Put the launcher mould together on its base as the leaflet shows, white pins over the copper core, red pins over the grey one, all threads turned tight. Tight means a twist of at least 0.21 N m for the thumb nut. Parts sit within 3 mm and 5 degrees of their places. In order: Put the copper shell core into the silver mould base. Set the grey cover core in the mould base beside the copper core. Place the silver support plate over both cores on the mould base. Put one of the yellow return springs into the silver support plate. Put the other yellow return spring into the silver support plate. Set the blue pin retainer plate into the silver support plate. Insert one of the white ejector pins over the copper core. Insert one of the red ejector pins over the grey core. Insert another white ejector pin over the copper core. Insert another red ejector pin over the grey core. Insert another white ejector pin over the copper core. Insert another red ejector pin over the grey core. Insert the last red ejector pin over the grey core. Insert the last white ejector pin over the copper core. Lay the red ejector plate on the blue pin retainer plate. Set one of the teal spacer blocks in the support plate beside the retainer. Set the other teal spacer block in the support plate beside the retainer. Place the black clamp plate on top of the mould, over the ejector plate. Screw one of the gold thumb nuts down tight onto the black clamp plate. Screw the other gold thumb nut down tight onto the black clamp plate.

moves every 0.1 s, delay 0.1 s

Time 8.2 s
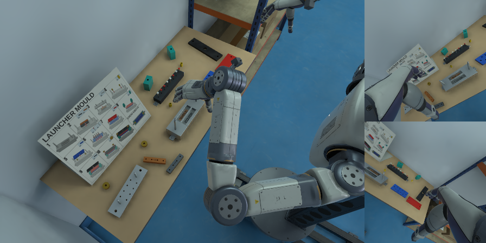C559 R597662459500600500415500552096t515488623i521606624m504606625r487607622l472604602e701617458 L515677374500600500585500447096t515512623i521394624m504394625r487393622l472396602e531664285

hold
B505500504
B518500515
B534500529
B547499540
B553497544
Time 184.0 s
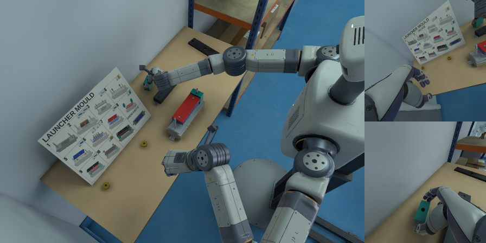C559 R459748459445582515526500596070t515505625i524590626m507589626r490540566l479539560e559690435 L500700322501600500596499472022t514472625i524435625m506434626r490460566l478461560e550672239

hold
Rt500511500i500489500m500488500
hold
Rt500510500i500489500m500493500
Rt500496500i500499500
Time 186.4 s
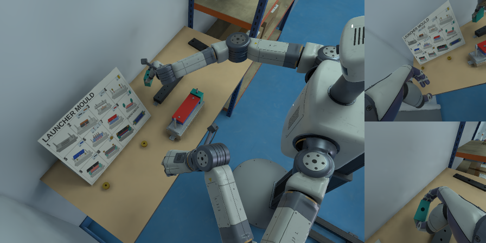C559 R463730451443582508514500599053t514512625i523579626m507579626r490543556l478542550e564681454 L500700323501600500596499472022t514472625i524435625m506434626r490460566l478461560e550672239

R520483464500479500500e515489528
R520485461500479500500e515489524
R520486462500479500500e512491519
R520486462499479500500e511493516
R520486463499479499500e510493514
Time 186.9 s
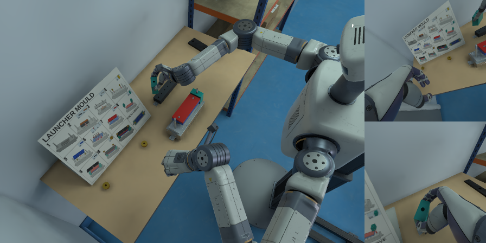C559 R473723432443582488478499598053t514512625i523579626m507579626r490543556l478542550e571677465 L500700322501600500596499472022t514472625i524435625m506434626r490460566l478461560e550671239

R520485462499479500500e509491513
R519486462500480500500e508492511
R519485461500479500500e506491508
R519484462500479500500
R520485462500479500500
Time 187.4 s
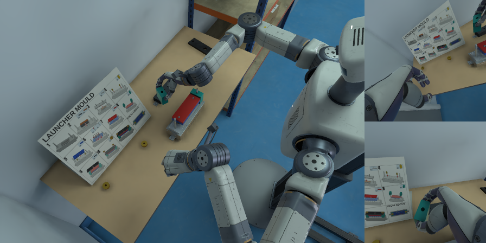C559 R482716414451582470448500585053t514512625i523579626m507579626r490543556l478542550e573673469 L500700323501600500596499472022t514472625i524435625m506434626r490460566l478461560e550672239

R519486462499479500500
R518486462499480499500
R517487464500481500500e499491500
R515490470500484500500e500493501
R511496479500488500500e500496500
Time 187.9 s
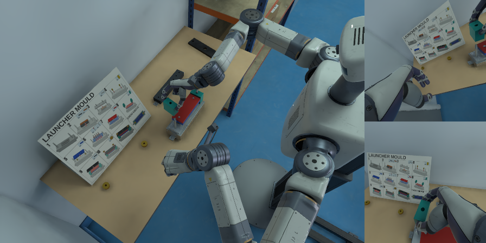C559 R493709393465582454420500560053t514512625i523579626m507579626r490543556l478542550e574669470 L500700323501600500596499472022t514472625i524435625m506434626r490460566l478461560e550672239

R506505489500493500500e500502500
R502510495
R501509499
hold
hold
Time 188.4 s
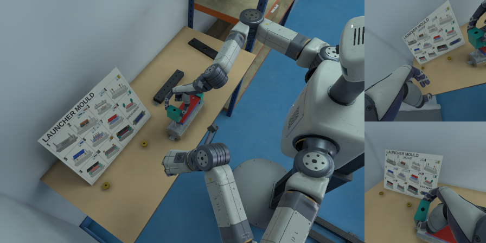C559 R495712388470582451415500553053t514512625i523579626m507579626r490543556l478542550e574671470 L500700323501600500596499472022t514472625i524435625m506434626r490460566l478461560e550672239

hold
R500502501
R500506501499501499500
R500511501
R500513500
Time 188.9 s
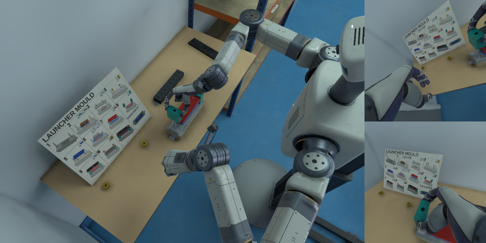C559 R496713388470582451415500553053t514512625i523579626m507579626r490543556l478542550e574672470 L500700323501600500596499472022t514472625i524435625m506434626r490460566l478461560e550672239

R501519500
R501523500
R500526500e500514498
R500526500e500512498
R500526500e501513499
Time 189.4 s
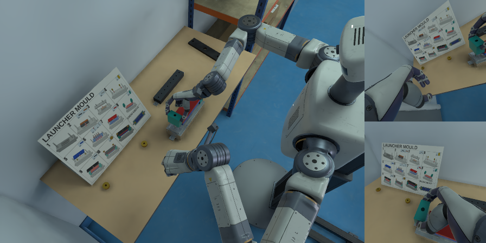C559 R496723388470582451415501553053t514512625i523579626m507579626r490543556l478542550e574678470 L500700323501600500596499472022t514472625i524435625m506434626r490460566l478461560e550672239

R501525500e501515498
R501520500e501513498
R500513500t501516498i500492499m500491498e501508499
R500506500t500505500i500497500m500497500
Rt500499500i500501500m500501500
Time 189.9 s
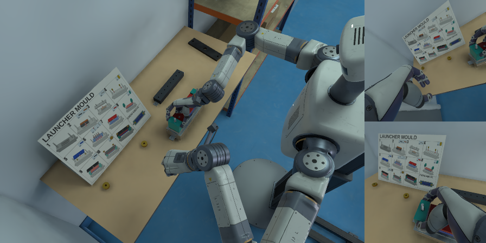C559 R495734388470582451415501553053t514511624i524579626m507579626r490543556l478542550e575684469 L500700323501600500596499472022t514472625i524435625m506434626r490460566l478461560e550672239

R501501500t500497500i500504500m500503500
Rt500495500i500505500m500505500
Rt501495500i500507500m500507500r500498504l500499504
Rt501498500i500504500m500505500r500499504l500499503
Rr500498507l501498506
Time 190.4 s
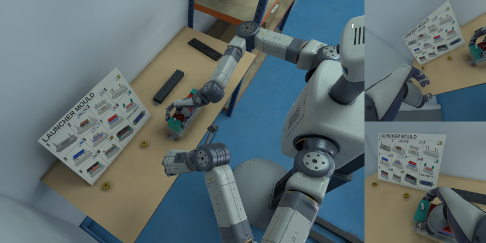C559 R496735388470582451415501553066t514506625i524586626m507586626r490542558l478541552e575684469 L500700323501600500596499472022t514472625i524435625m506434626r490460566l478461560e550672239

Rr500499504l501499502
Rr500500503l500500502
Rr500500502l500500502
hold
Rr500500502
Rr500500502l501500502
R500496500
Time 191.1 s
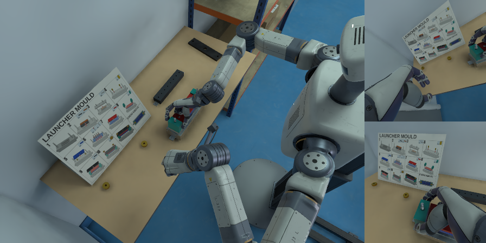C559 R496735388470582451415501553066t515506625i524587626m507588626r490541565l478539558e575684469 L500700323501600500596499472022t514472625i524435625m506434626r490460566l478461560e550672239

R500490501r500499501
R501481504
R503472509e505481510
R504471514501502499500t500498500i500502500m500502500
R505478517501505498500
